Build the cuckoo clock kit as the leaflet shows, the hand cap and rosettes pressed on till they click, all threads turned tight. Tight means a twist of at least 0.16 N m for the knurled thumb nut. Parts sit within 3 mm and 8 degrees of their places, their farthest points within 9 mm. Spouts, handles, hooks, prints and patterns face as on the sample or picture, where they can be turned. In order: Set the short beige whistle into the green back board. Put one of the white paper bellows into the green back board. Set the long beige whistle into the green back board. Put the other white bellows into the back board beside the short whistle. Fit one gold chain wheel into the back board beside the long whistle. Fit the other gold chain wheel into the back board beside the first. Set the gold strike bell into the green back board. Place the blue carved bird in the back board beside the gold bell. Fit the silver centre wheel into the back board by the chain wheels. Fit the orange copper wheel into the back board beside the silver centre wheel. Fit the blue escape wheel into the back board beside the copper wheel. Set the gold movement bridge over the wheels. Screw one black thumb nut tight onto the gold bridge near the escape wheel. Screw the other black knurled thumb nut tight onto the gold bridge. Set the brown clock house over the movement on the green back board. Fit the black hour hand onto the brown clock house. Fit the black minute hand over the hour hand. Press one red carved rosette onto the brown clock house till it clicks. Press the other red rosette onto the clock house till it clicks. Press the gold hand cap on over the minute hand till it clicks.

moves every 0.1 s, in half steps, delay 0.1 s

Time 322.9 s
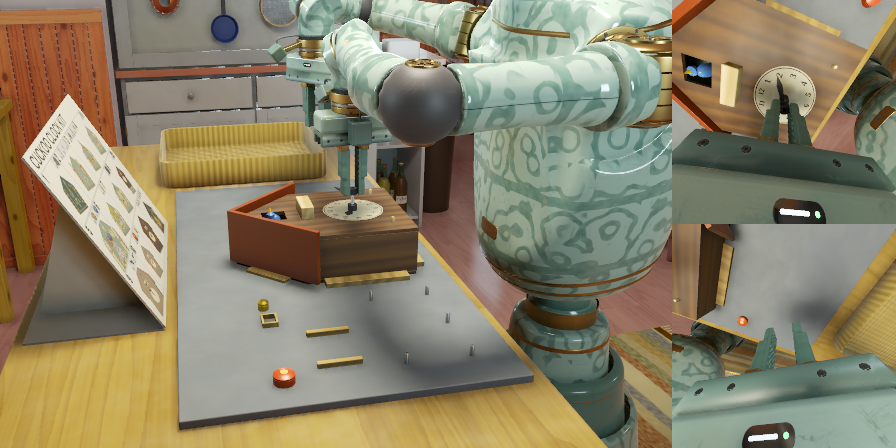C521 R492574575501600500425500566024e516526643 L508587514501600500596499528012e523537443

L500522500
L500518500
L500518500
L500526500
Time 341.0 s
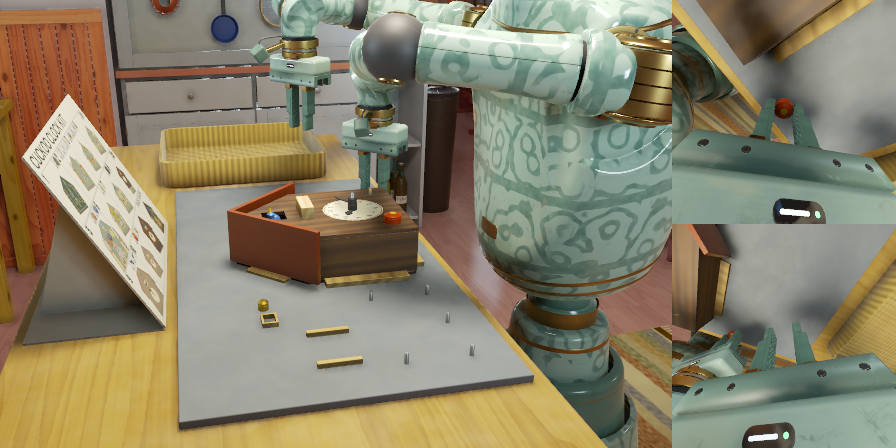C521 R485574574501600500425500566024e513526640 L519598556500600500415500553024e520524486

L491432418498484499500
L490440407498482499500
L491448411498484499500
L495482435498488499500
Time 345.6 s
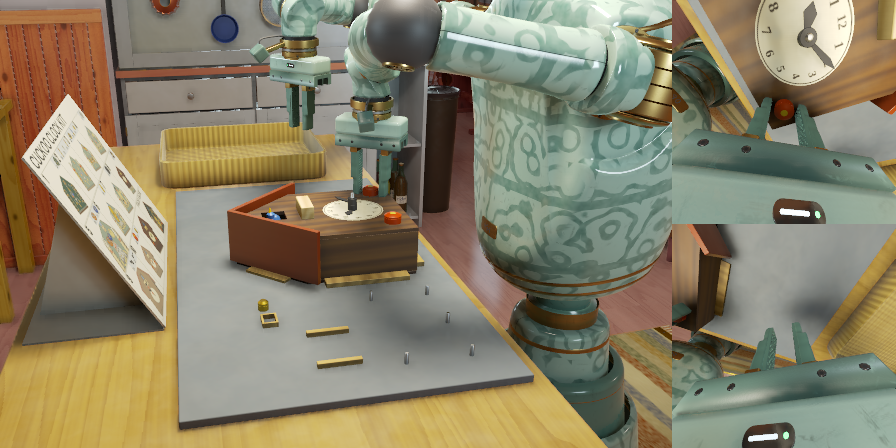C521 R485574574501600500425500566024e513526640 L516594532501600500408501539034e520519463

L502500501
L502482501
L498460496
L487446476500496500500
L472446453500494500500
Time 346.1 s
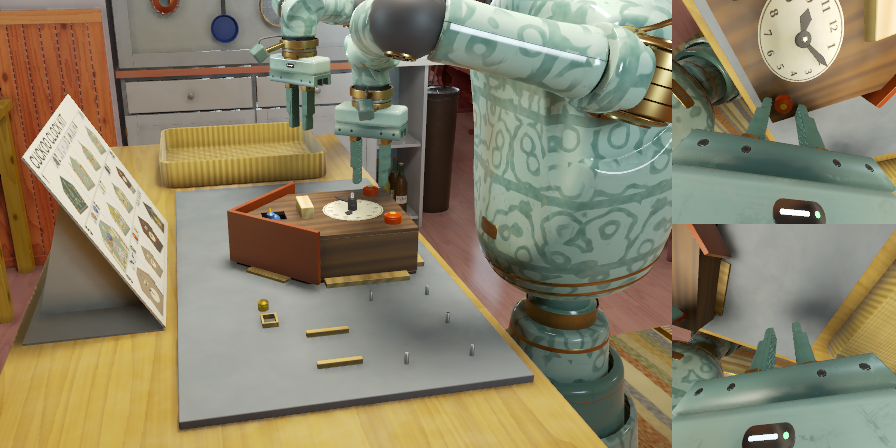C521 R485574574501600500425500566024e513526640 L515586531500600500407500538034e522514460

L457470430500490500500
L449496415500486500500
L446512409498486499500
L444514408498486499500
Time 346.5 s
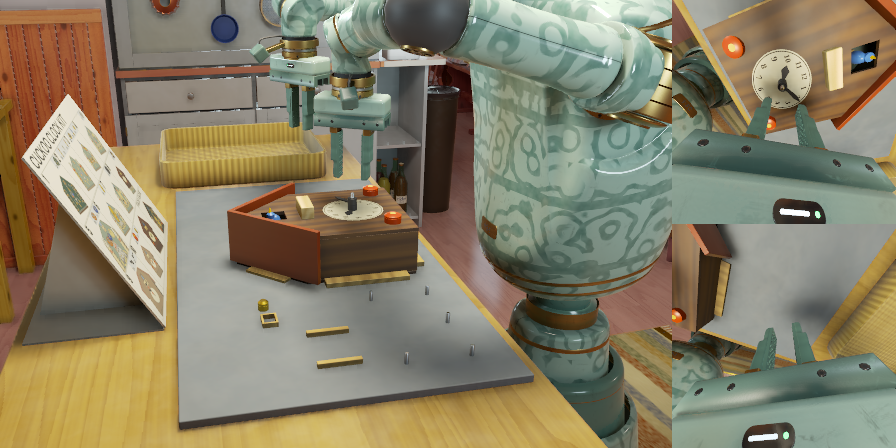C521 R485574574501600500425500566024e513526640 L504583514501600501405501530034e525514446

L446512409500486500500
L446512409499486502500
L444512411497486500500
L444512411497486500500
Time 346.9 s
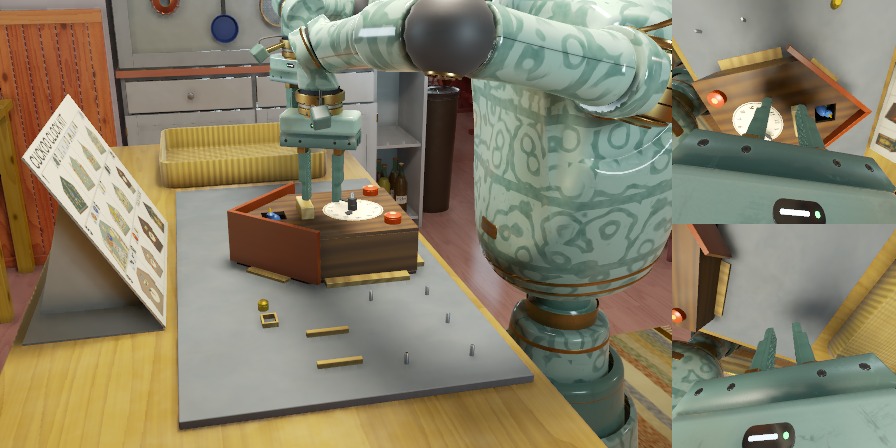C521 R485574574501600500425500566024e513526640 L492585495501600500402501520034e529518434

L446512409500486500500
L447514411500486500500
L447522411499488502500
L452534420499488502500
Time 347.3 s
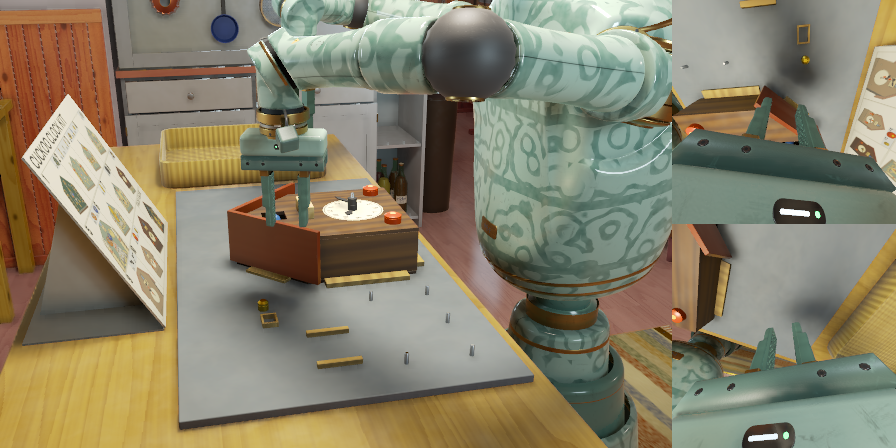C521 R485574574501600500425500566024e513526640 L481588476501600501401501510034e533523427

L466552445499490502500
L481566470
L493558489
L498540499
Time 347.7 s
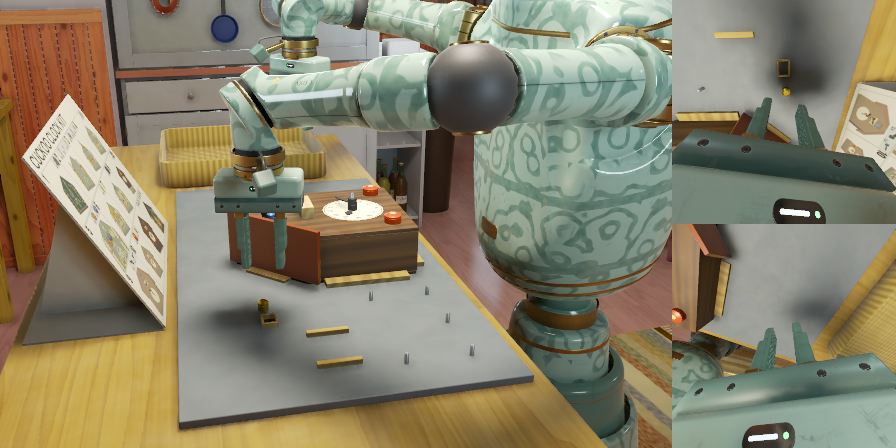C521 R485574574501600500425500566024e513526640 L475599467501600500400501505034e533531425

L500524500
L502518501
hold
hold
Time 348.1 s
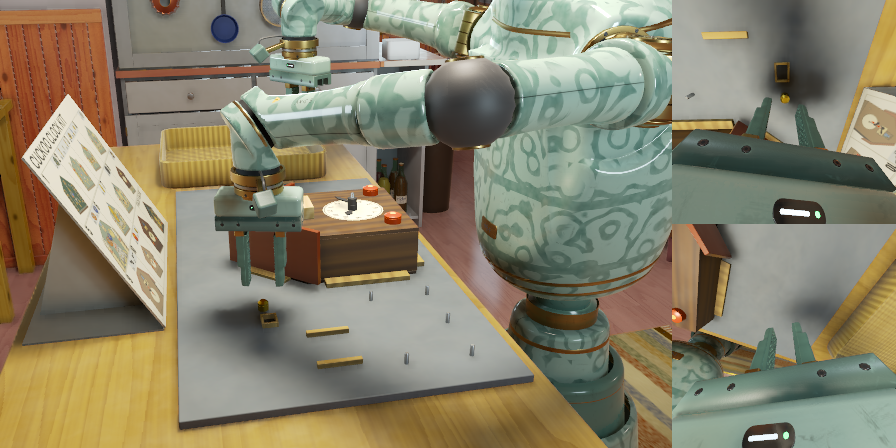C521 R485574574501600500425500566024e513526640 L475603467501600500400501506034e532533425

L500502500
hold
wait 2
L499516502
L497530503
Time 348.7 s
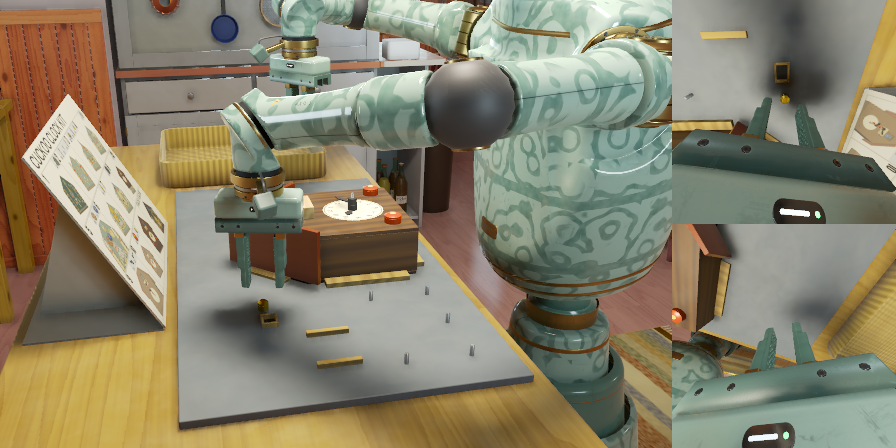C521 R485574574501600500425500566024e513526640 L475604467501600500400501506034e532534426

L499536502
L500534500
L500526500
L502518501e496500505
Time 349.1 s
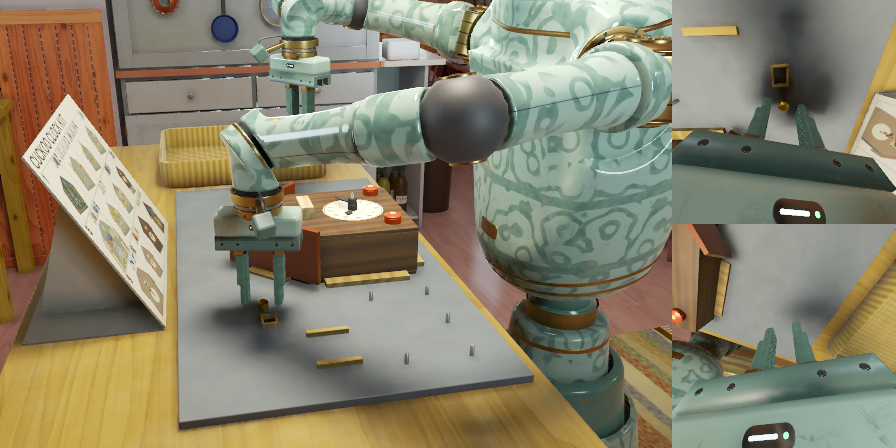C521 R485574574501600500425500566024e513526640 L475611468501600500400501506034e531538427

hold
L501502498
hold
L500502500500500500466
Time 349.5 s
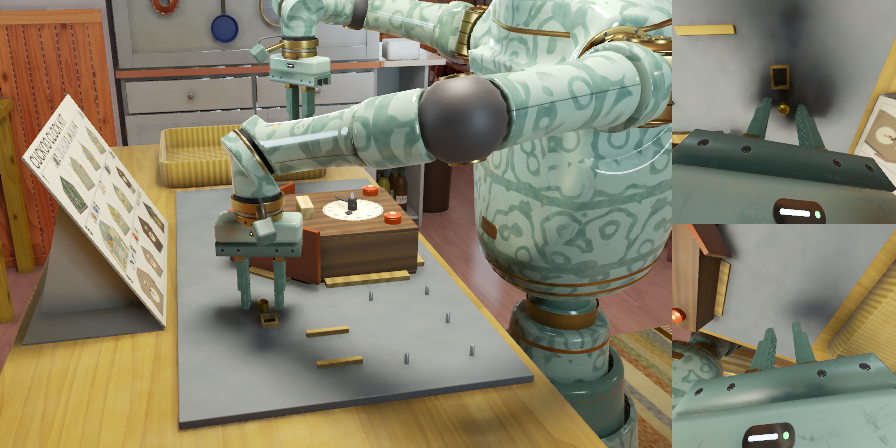C521 R485574574501600500425500566024e513526640 L475612468501600500400501506034e531538427

hold
L502502501
hold
hold
hold
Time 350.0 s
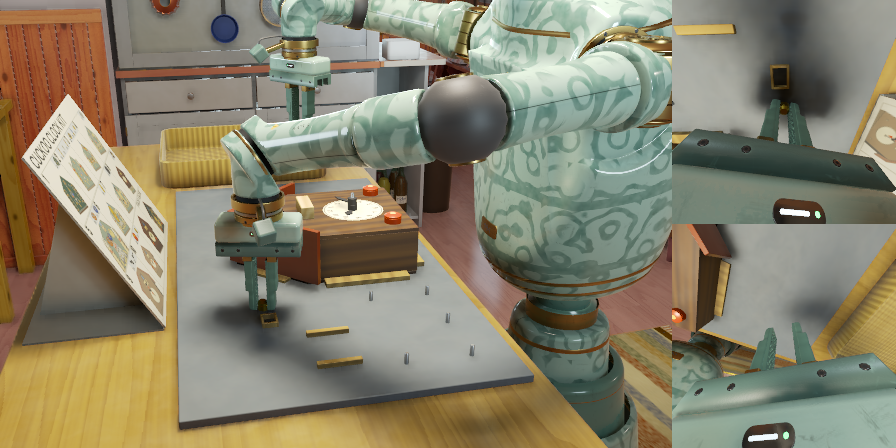C521 R485574574501600500425500566024e513526640 L475612468501600500400501506013e531538427

L500478500
L502450501
L508422506
L514408517
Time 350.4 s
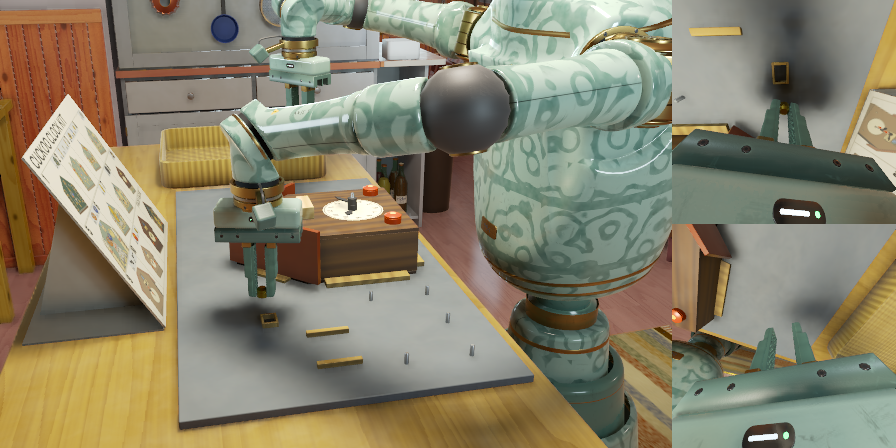C521 R485574574501600500425500566024e513526640 L475602468500600500400500506013e532532426

L529414540
L543430563
L555448578
L561458586
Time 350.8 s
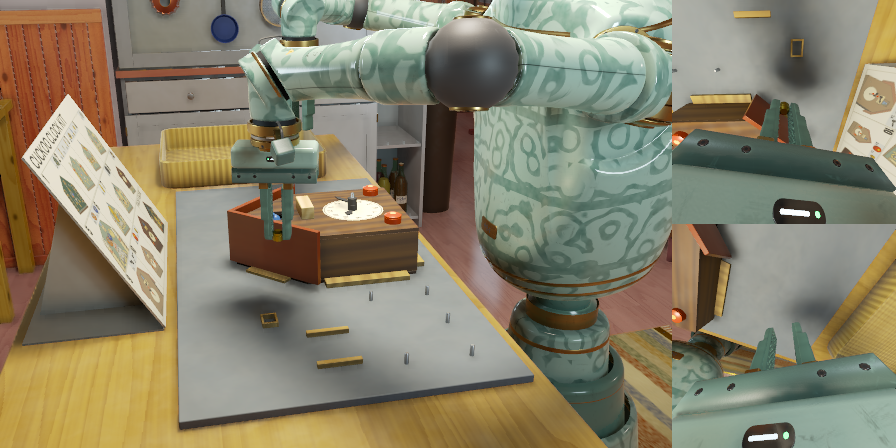C521 R485574574501600500425500566024e513526640 L483587480500600500400500506013e532521428

L562466587
L563466590
L561466589e492448546
L562468587e491452550
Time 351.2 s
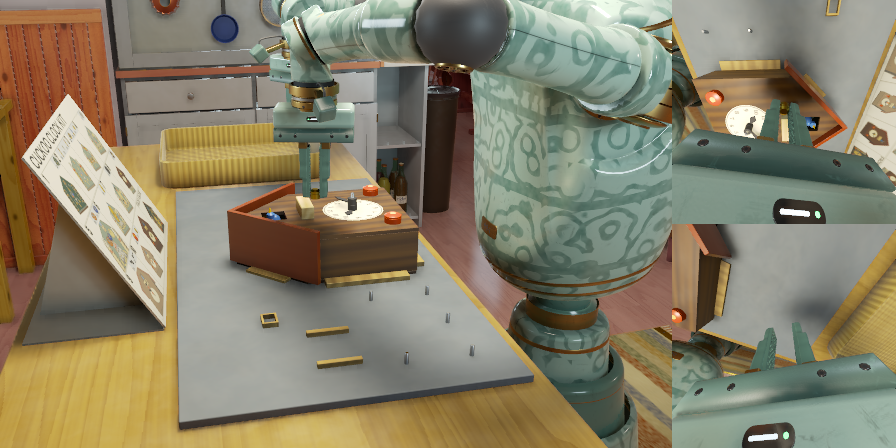C521 R485574574501600500425500566024e513526640 L496579498500600499400500506013e530512436

L562478587e489464553
L558494580e487474555
L538522554
L518540526
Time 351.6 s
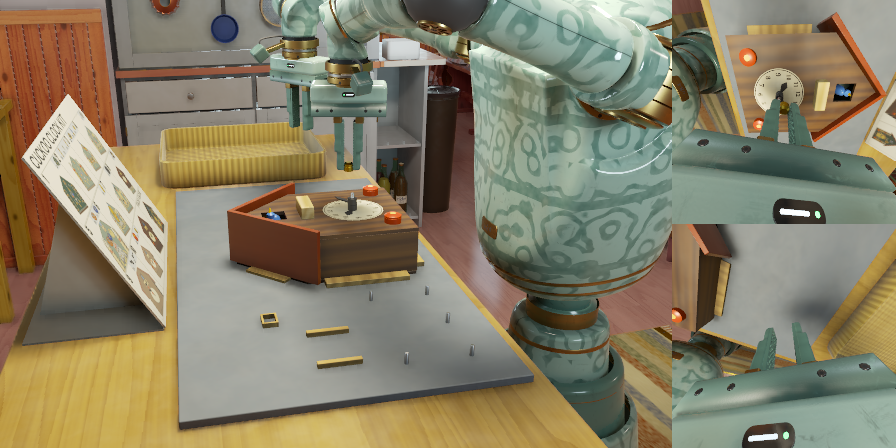C521 R485574574501600500425500566024e513526640 L507576513501600499400501506013e528507445

L505538507
L503526500
hold
L500504500
